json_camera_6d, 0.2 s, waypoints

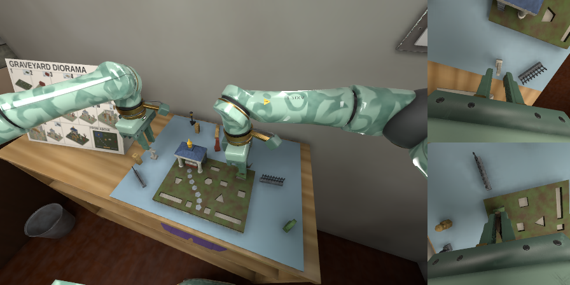R 89 72 474, 21 71 68, -32 70 -63, 11. L -214 0 519, 1 67 74, -24 72 -65, 24. Base. Camera 1281, 0 -67 -74
{"right": {"position": [0.089, 0.072, 0.474], "rotation": [0.922, 0.086, -0.378, -0.324, 0.704, -0.632], "gripper": 0.011}, "left": {"position": [-0.214, 0.000, 0.519], "rotation": [0.970, 0.176, -0.168, -0.243, 0.722, -0.647], "gripper": 0.024}, "base": [0.000, 0.000, 0.000]}

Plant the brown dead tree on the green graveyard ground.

{"right": {"position": [0.089, 0.073, 0.474], "rotation": [0.923, 0.085, -0.375, -0.322, 0.704, -0.633], "gripper": 0.000}, "left": {"position": [-0.216, 0.003, 0.524], "rotation": [0.979, 0.154, -0.135, -0.205, 0.730, -0.652], "gripper": 0.024}, "base": [0.000, 0.000, 0.000]}
